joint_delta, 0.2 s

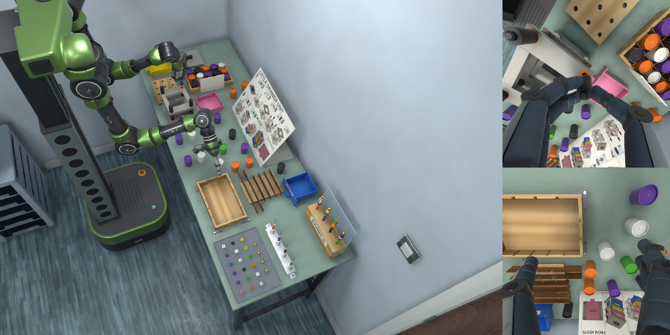R joints 14 2 111 -37 -97 -119, 458 -384 179, 0 0 -100, -9 100 0, 126, tips 0 -75 146, 12 74 147, -12 74 147. L joints -25 3 118 -34 -97 -132, 479 108 224, 0 1 -100, 82 57 1, 8, tips 0 13 144, 12 -13 146, -12 -12 146. Torso joints 732. Base. Camera 140 -1304 1669, 27 46 -84, 91 -40 7

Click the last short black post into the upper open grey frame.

Ri500500500m500500500 L514504487528500500492t500481491i500516493m500517493 B500500500
